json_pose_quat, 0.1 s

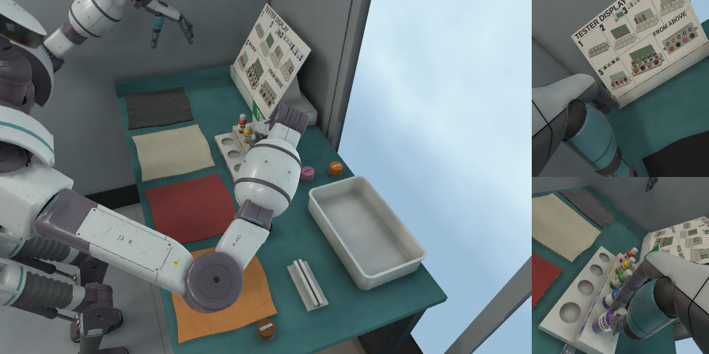R 730 -59 135, 9 5 -99, 2 100 5, 8, tips 21 42 154, 30 70 156, 6 71 154. L 584 572 239, 0 0 -100, -100 0 0, 119, tips 21 13 152, 30 -130 154, 6 -130 154. Base. Camera 347 -915 968, 29 65 -70, 93 -37 4
{"right": {"position": [0.730, -0.059, 0.135], "rotation": [0.045, 0.010, 0.999, 0.026], "gripper": 0.008, "thumb": [0.021, 0.042, 0.154], "index": [0.030, 0.070, 0.156], "middle": [0.006, 0.071, 0.154]}, "left": {"position": [0.584, 0.572, 0.239], "rotation": [0.000, 0.707, -0.707, 0.000], "gripper": 0.119, "thumb": [0.021, 0.013, 0.152], "index": [0.030, -0.130, 0.154], "middle": [0.006, -0.130, 0.154]}, "base": [0.000, 0.000, 0.000]}

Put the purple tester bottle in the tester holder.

{"right": {"position": [0.730, -0.059, 0.131], "gripper": 0.000, "thumb": [0.025, 0.059, 0.149], "index": [0.029, 0.057, 0.151], "middle": [0.006, 0.067, 0.153]}, "left": {"position": [0.584, 0.572, 0.238]}}
